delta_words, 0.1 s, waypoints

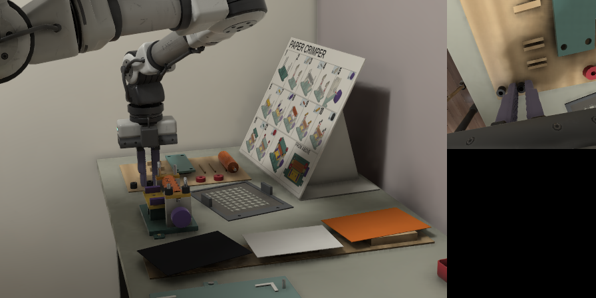R -160 450 1403, -1 100 0, 97 0 23, 13. Base. Camera 1191, -1 27 96, 100 3 0

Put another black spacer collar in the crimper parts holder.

R down 1 tipaway 0 open 10 B499500500
